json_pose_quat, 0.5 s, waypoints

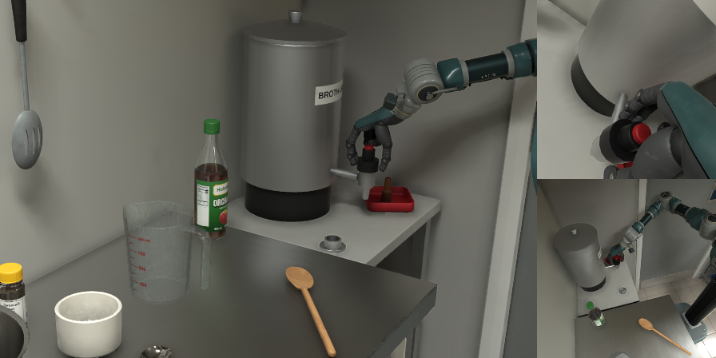R 509 -381 147, 0 0 -100, 98 -20 -1, 52, tips 15 13 124, 24 80 126, 6 80 125, -10 40 64, -22 40 58. Base. Camera -52 1382 776, 39 -85 -35, -91 -42 3
{"arm": {"position": [0.509, -0.381, 0.147], "rotation": [0.002, -0.775, -0.632, 0.001], "gripper": 0.052, "thumb": [0.015, 0.013, 0.124], "index": [0.024, 0.080, 0.126], "middle": [0.006, 0.080, 0.125], "ring": [-0.010, 0.040, 0.064], "little": [-0.022, 0.040, 0.058]}, "base": [0.000, 0.000, 0.000]}

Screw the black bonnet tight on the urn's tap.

{"arm": {"position": [0.510, -0.381, 0.148], "rotation": [0.002, -0.638, -0.770, -0.003], "gripper": 0.051, "thumb": [0.015, 0.014, 0.125], "index": [0.023, 0.080, 0.126], "ring": [-0.010, 0.040, 0.066], "little": [-0.021, 0.039, 0.059]}}
